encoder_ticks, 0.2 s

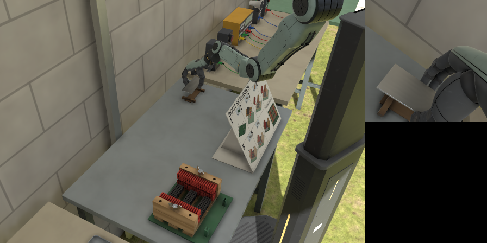R joints 12 26 57 30 -56 -51, 720 -33 900, 2 3 -100, 88 48 3, 53, tips 19 20 149, 30 92 150, 8 92 150, -14 51 67. Torso joints 834. Base. Camera -558 935 1942, 63 -45 -63, -57 -82 1
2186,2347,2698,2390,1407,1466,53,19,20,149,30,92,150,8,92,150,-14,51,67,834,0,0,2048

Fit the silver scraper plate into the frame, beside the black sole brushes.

2174,2318,2825,2394,1299,1499,38,21,35,147,30,84,149,8,84,148,-14,51,67,834,0,0,2048
